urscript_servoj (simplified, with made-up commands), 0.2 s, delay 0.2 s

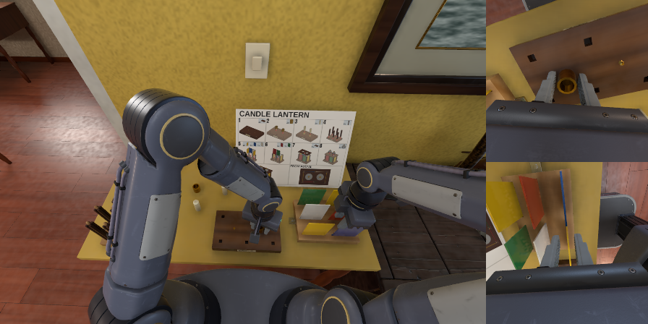R joints 7 4 1 130 -27 48 -77, 308 -265 954, 0 0 -100, -100 0 0, 22. L joints -40 50 2 115 -32 32 50, 317 -41 845, 0 0 -100, 35 94 0, 35. Torso joints 520. Base. Camera 48 2 1528, 62 3 -78, 5 -100 0
right: servoj([0.1151, 0.0645, 0.0232, 2.2680, -0.4769, 0.8359, -1.3380])
right: rq_move(203)
left: servoj([-0.7008, 0.8780, 0.0274, 2.0041, -0.5512, 0.5620, 0.8776])
left: rq_move(174)
set_torso([0.520])
set_base([0.000, 0.000, 0.0000])

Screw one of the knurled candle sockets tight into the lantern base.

right: servoj([0.1155, 0.0651, 0.0228, 2.2685, -0.4771, 0.8343, -1.3381])
left: servoj([-0.8715, 0.8906, -0.1795, 1.9993, -0.2457, 0.5115, 1.6095])
set_base([0.000, 0.000, -0.0002])
